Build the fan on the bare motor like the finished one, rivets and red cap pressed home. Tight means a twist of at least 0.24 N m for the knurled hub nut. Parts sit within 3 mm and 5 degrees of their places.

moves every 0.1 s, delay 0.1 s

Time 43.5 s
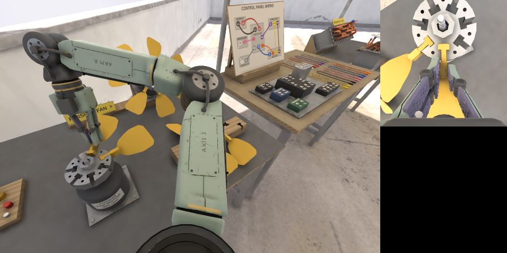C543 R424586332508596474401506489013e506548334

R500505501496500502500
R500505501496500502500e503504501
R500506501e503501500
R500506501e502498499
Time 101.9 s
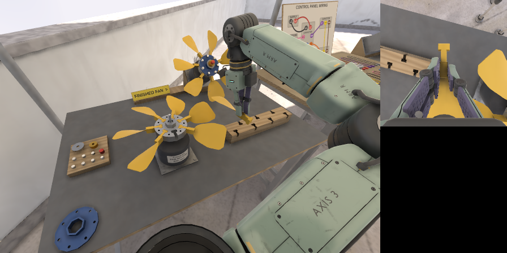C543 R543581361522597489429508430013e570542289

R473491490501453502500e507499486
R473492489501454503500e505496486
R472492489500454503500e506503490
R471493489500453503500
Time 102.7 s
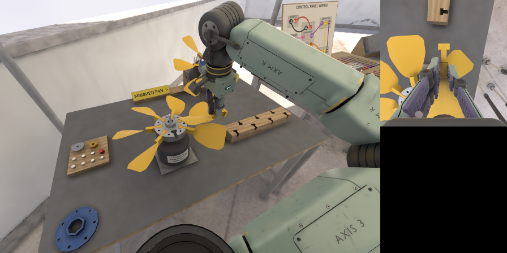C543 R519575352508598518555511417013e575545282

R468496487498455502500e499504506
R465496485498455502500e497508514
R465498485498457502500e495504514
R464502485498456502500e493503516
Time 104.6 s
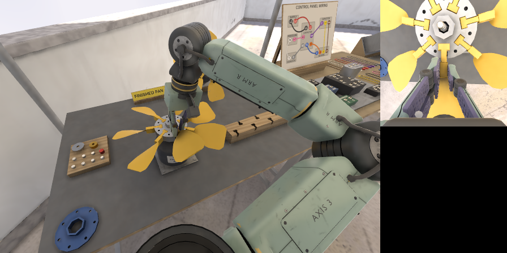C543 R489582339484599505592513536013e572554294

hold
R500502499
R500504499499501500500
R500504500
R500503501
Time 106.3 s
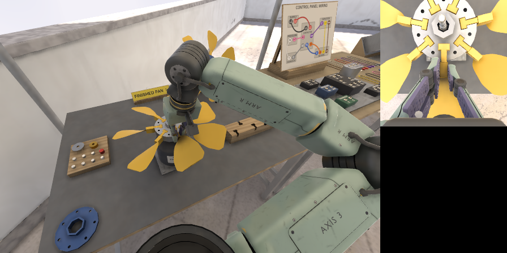C543 R489587338486596524592504539013e576556289

R501506498505499500500
R501506499504499499500
R500505499503500499500
R500505499
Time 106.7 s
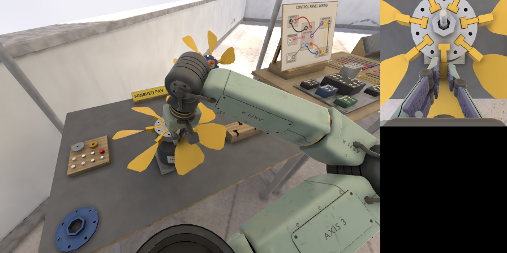C543 R489589337486594530592500540013e578558286

R501505500500499500500
R501506500
hold
hold
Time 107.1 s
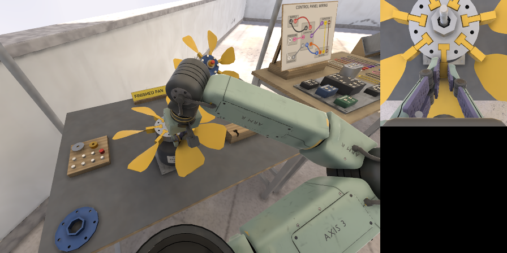C543 R490591337486594531591500541013e578560286

hold
R500500500500500500510
hold
R500499500
hold
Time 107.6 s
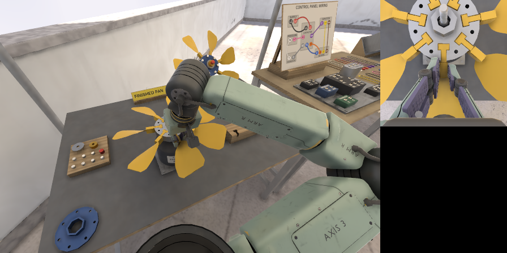C543 R490591337486594531591500541018e578560286

R500500500
hold
hold
R500498500
R500490500
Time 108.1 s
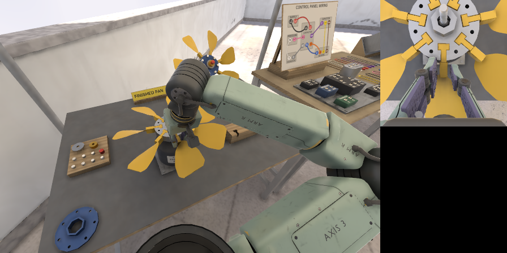C543 R490591337486594531591500541023e578560286

R500481500
R500471500
R500465500
R500469500
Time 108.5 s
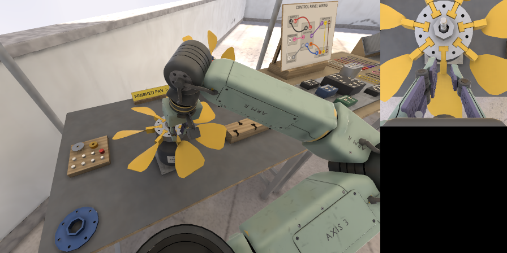C543 R490582337486594531591500541023e577556286

R500478500
R500489500
R500497500
hold
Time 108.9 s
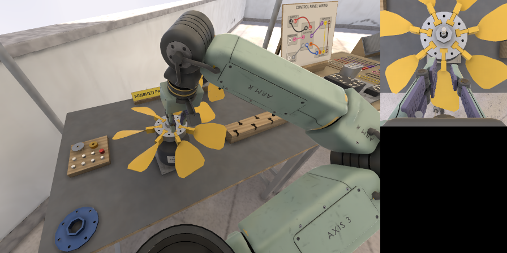C543 R490574337486594531591500541023e575551287

hold
B499502503
B495507512
B490516525
B484524538
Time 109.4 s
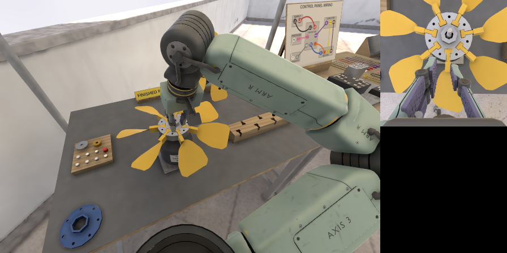C543 R490574337486594531591501541023e577551286

B479531549
B475535556
B474536558
B475536557
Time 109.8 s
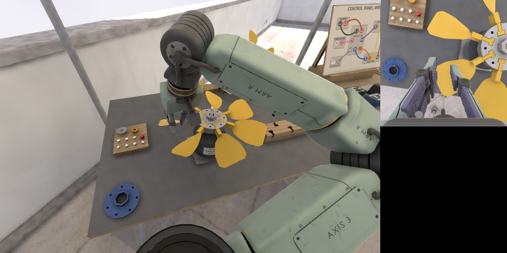C543 R490574337486594531591500541023e580551286

B477533554
B480529547
B484523538
B489516525
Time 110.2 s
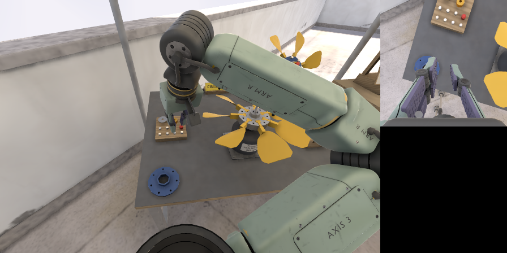C543 R490574337486594531591500540023e578551287

B495507512
hold
hold
hold
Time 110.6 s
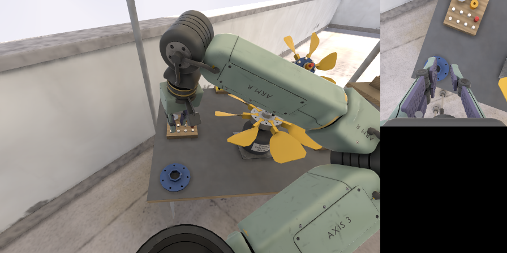C543 R490574337486594531591500540023e575551287

hold
hold
hold
R498514497498503499540
R496529494495507498540
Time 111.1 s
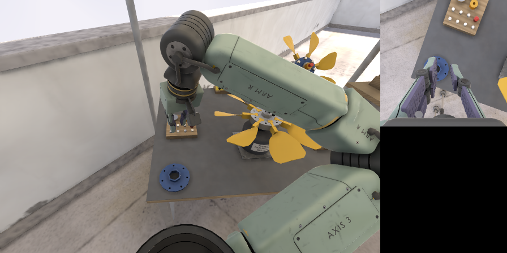C543 R490574337486594531591500541023e575551287

R494544492492512497540
R493550491490516497540
R493554489487519497500
R493553489487519498500
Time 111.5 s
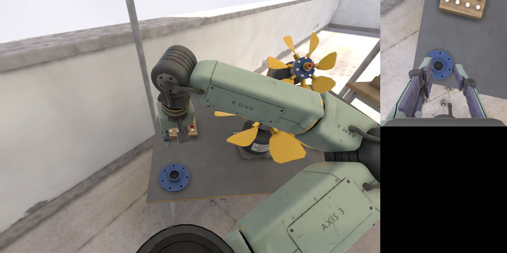C543 R487591334494597522597500525042e574551290

R493555489487518499500
R493554490488516499500e492509518
R495545492492512500500
R496532495496507500500
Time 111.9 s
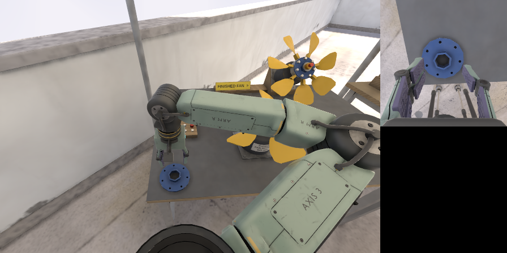C543 R484614330500600504600500499066e570553298

R498517497
hold
hold
hold
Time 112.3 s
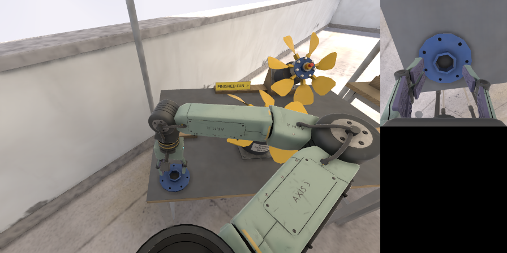C543 R483623328500600500600500492066e569556300

R501510500
R502520500499500500500
R502522500
R501517500
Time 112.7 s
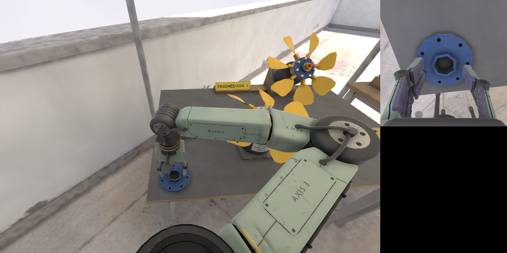C543 R484627328500600500600500492066e569558301

R500509499
hold
R500500500
R500500500500500500469
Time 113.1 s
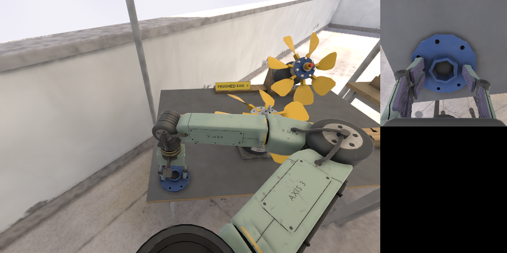C543 R484632328500600499600500492066e569561301

hold
hold
hold
hold
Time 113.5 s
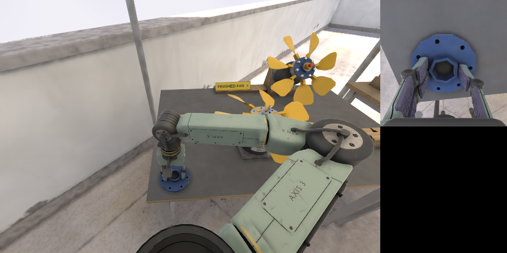C543 R484632328500600499600500492049e569561301

hold
hold
hold
hold
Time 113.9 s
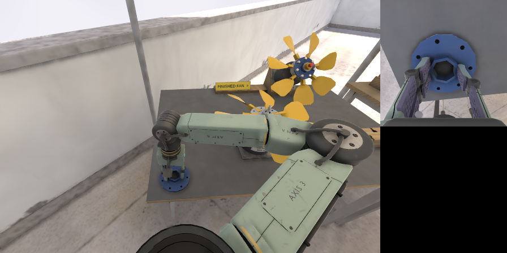C543 R484632328500600499600500492045e569561301

hold
R500489500
R501476501
R506461503500503500500
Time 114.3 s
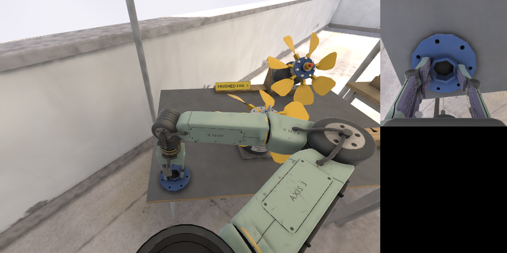C543 R484629328500600500600500492045e569560301

R511451505500507499500
R517448508500510498500
R524448513499512498500
R531453516499513498500
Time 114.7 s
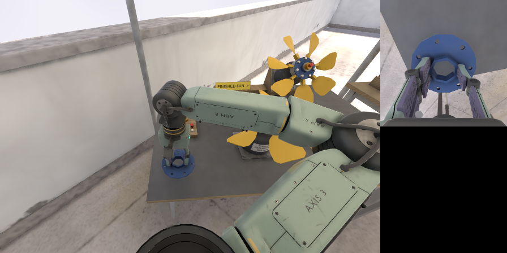C543 R490608331502600500598498481045e571551295

R536457518499513497500
R541461519499514497500
R543466521499515497500
R545470522499516497500
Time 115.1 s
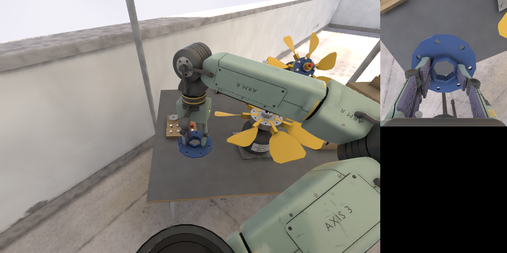C543 R505590338504600498592495462045e573544286

R545474523498516496500e498486489
R547476523498515496500e497487492
R548478524499515497500e496489495
R550479525499516497500
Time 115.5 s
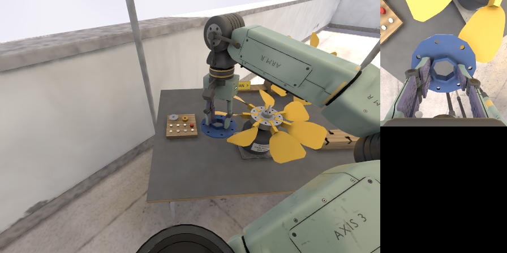C543 R525579348507600493581490443045e573539281

R550480524498515497500
R550481525498515497500
R551483525499514497500
R552486526499513497500
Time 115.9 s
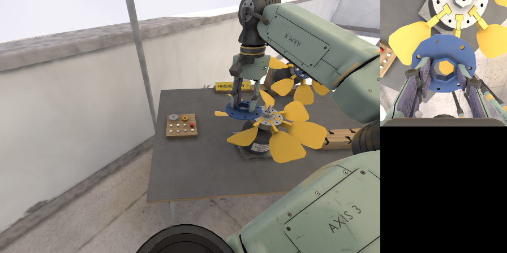C543 R546570358507599489566487426045e570536283

R552490526499513497500
R551501526498512497500
R546513523499510498500
R530526516500506498500
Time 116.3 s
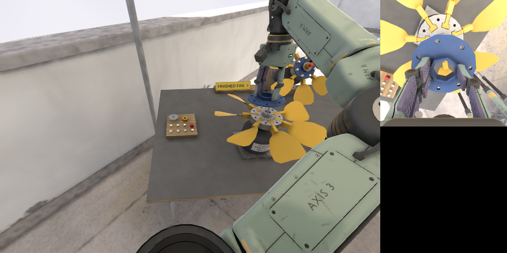C543 R568568368507599484551483416045e566536291

R513533507500503498500
R503530502
R500523501
R500513500
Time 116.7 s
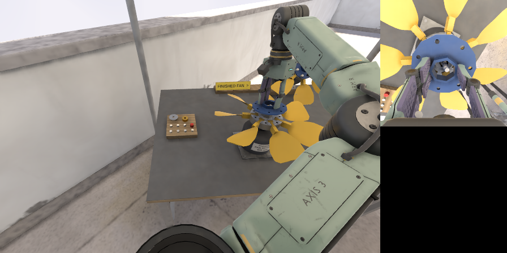C543 R573579371508598484547482414045e568542294

hold
hold
hold
hold
R500502500
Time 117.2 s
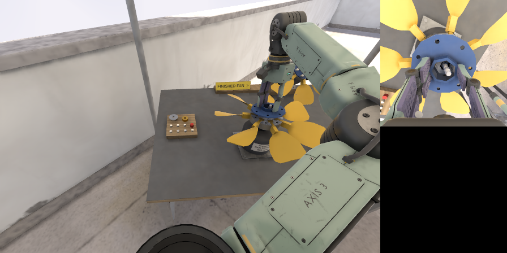C543 R573582371508598484547482414045e569544293

R500504500
R500504499
R501502498
R501501497
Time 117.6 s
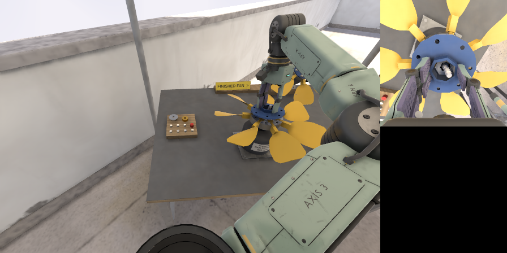C543 R573583371508598484547482414045e569544293

R501501498
R501501499501500501500e502498495
R501502499503500502500
R501503498506500504500
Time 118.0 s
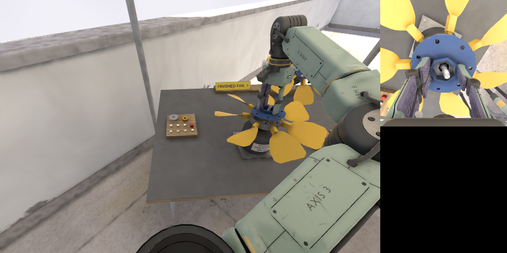C543 R574584370507599485548483414045e570544292

R501504498508500505500
R501505499508500505500
R500505499508500504500
R500505499505500503500
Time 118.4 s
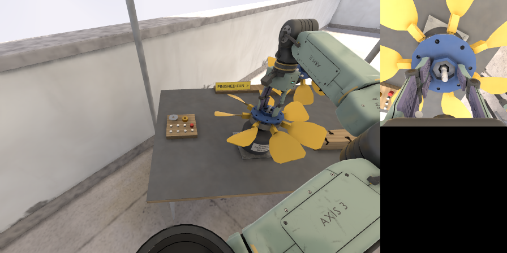C543 R574586370501600496548496413045e574546285

R500505500
R500504500
R500504500
hold
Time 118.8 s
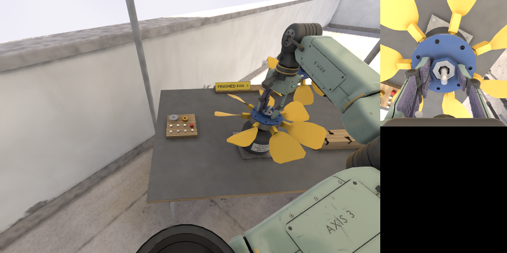C543 R574588369499600499548500413045e576548282

hold
R500502500500500500513
R500500500
R500499500
hold
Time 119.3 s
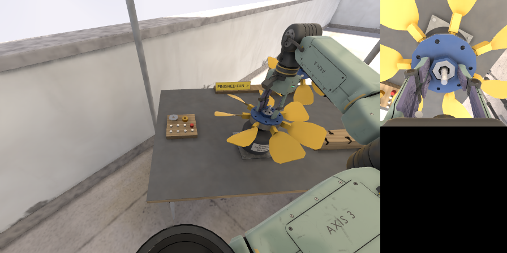C543 R574588369499600500548500413050e576548282

hold
hold
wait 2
R499486500500500500464
R496471501500499500500
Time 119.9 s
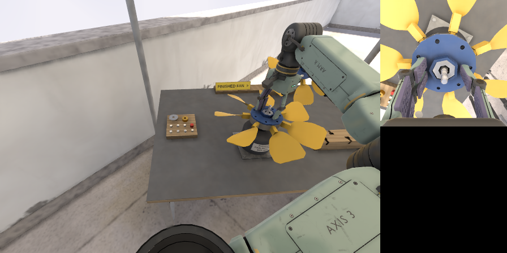C543 R574587369499600499548500413058e576548282

R483460504500494500500
R467459508500488500500
R452471511500485499500
R444487512500483499500
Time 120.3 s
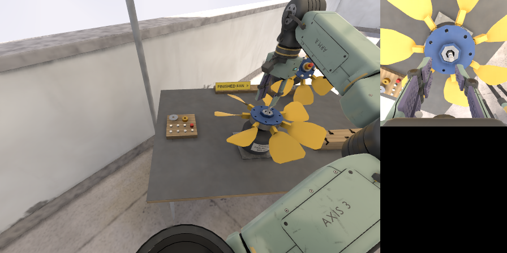C543 R567573371499600500556500417036e571541286

R440500513500482500500
R440507514500481501500
R442513513500480501500
R444517513500479500500
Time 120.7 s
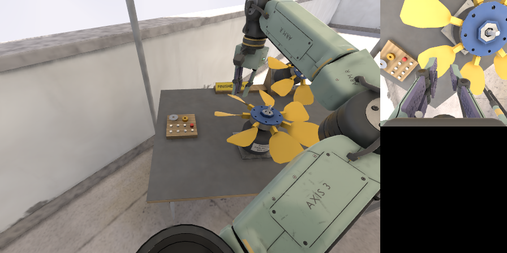C543 R542571377500600500575500434022e566540295

R447523512500479500500e486508523
R449530511500479500500
R456538510500480501500
R461545509501481501500
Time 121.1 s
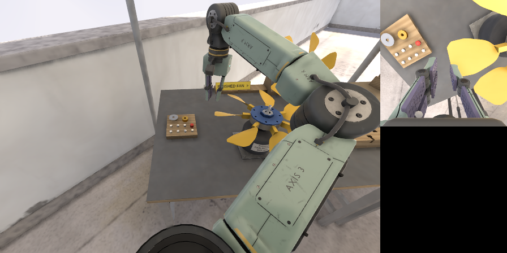C543 R519580382501600499592499461022e559543305

R468551507501481501500
R476554505500482501500
R483559504500483501500
R489557503501486500500
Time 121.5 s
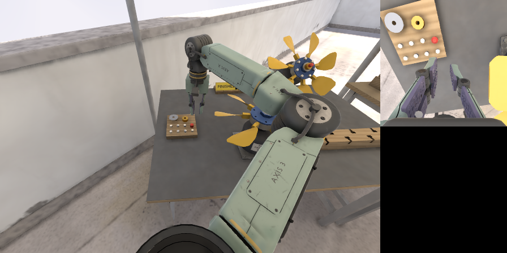C543 R505601385500600499599500488022e557554313

R494547501501490500500
R498532500500495500500
R501517499
R500506500
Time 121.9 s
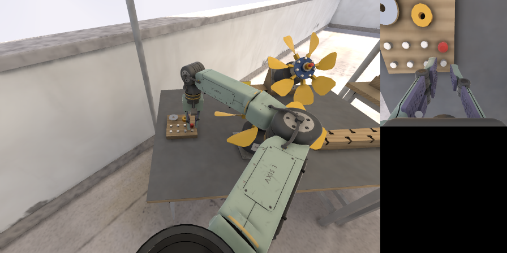C543 R502622386501600500600499503022e558565315

hold
hold
R501509500
R501516500501500501477
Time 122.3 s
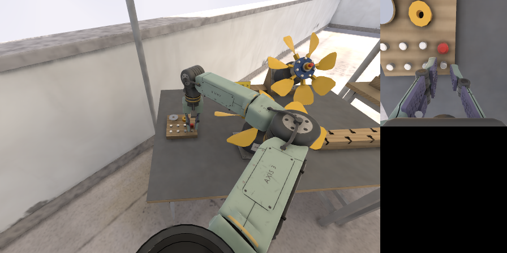C543 R502623386500600500600500503022e558566315

R500514500
hold
hold
hold
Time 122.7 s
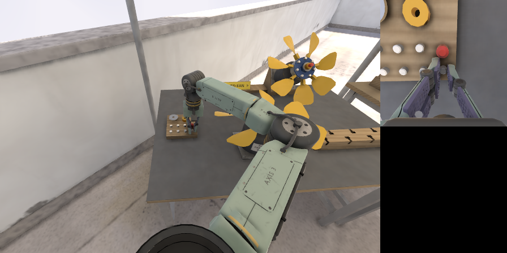C543 R502628386500600500600500503011e559568315

hold
hold
hold
hold
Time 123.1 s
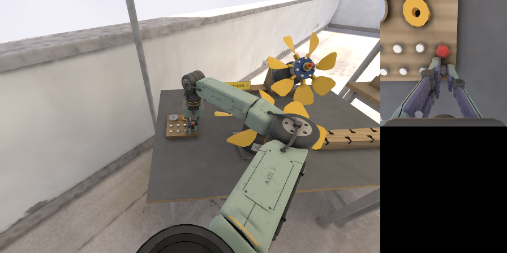C543 R502628386500600501600500503010e559568315

hold
R500489500
R501476500
R503460500500502500500
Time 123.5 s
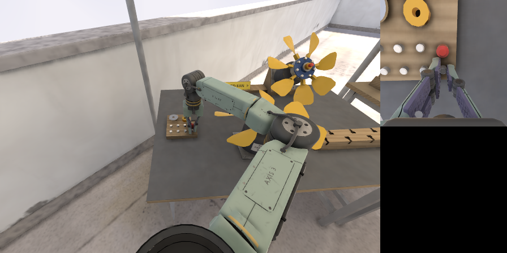C543 R502626386500600501600500503009e559567315

R507451500499504500500
R514446500499506500500
R522446499500509500500
R531449498500510500500
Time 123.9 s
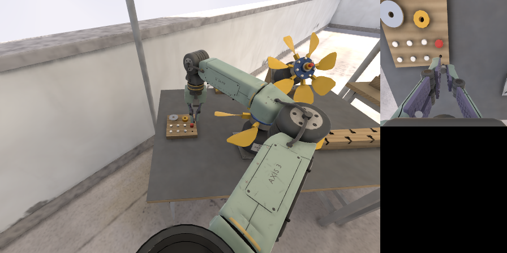C543 R505607386500600500600500498009e558558313

R538455498500511500500
R543463498499511499500
R548467497499512499500
R552472497500512500500
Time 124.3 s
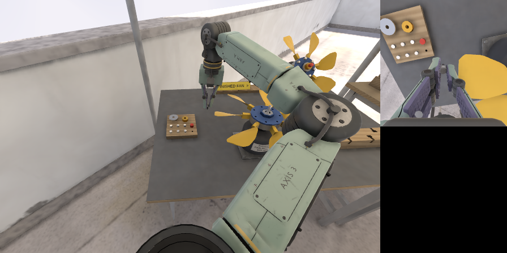C543 R520587385499600500598501483009e561549307

R555476497500512500500
R556481497500512499500
R558484496500512499500
R557489497500510499500
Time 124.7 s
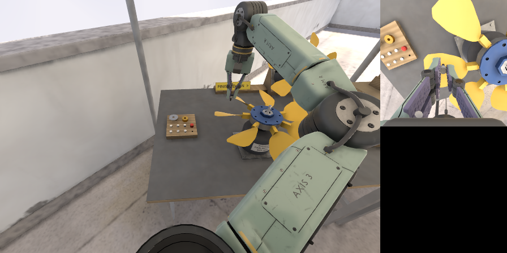C543 R544577383499600500594501465009e564545300

R558495497500510499500
R551508497500509499500
R543519497500507499500
R525523499500504500500
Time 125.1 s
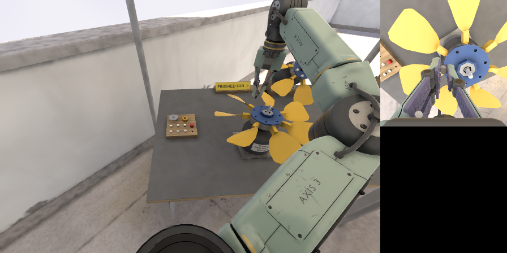C543 R567575382500600500588500452009e567544297

R509521500
R501512500
hold
hold
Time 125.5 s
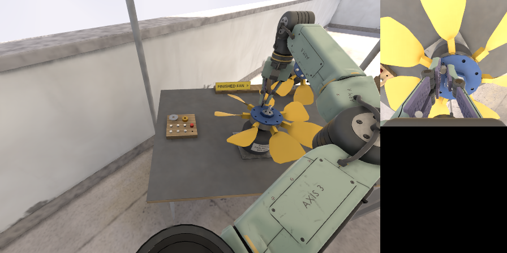C543 R574583381500600500586500449009e570549295

hold
R499503500
R499505500
R500507500
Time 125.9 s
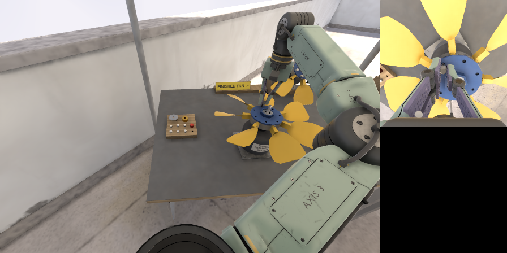C543 R573584381500600500586500449009e570549295

R500507500
R500507500
R500509500
R500512500
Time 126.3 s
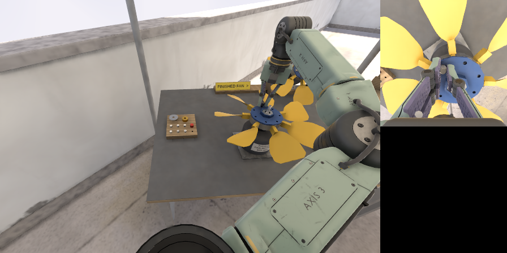C543 R574586382500600500586500449009e571550295

R500513501
R500511500
R500513501
R500513501499500500500
